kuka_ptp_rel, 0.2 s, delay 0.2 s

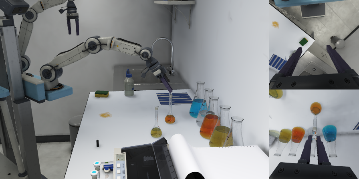R joints 59 53 52 0 40 0, 643 -797 202, 29 -49 -83, 86 51 0, 14. L joints -33 11 64 0 106 33, 585 -17 466, 0 0 -100, 0 100 0, 80. Torso joints 779. Camera -546 -1589 684, 71 63 -32, 66 -75 -1

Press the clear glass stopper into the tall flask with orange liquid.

R: PTP_REL {A1 0.00, A2 -0.08, A3 0.14, A4 0.00, A5 -0.07, A6 0.00}
R: GRIP(0.0)
L: PTP_REL {A1 0.03, A2 -0.07, A3 0.10, A4 0.01, A5 -0.04, A6 -0.02}
